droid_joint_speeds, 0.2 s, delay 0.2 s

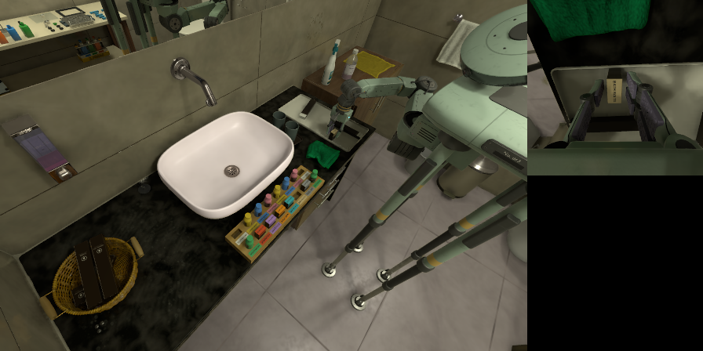R joints 70 97 -81 138 -79 91 -31, 546 -1 52, 0 0 -100, 99 17 0, 37. Torso joints 618. Base. Camera 38 905 864, 46 -42 -78, -60 -80 7

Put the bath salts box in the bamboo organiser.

[0.00, 0.00, 0.00, 0.00, 0.00, 0.00, 0.00, 0.86, 0.000, 0.000, 0.000, 0.00]
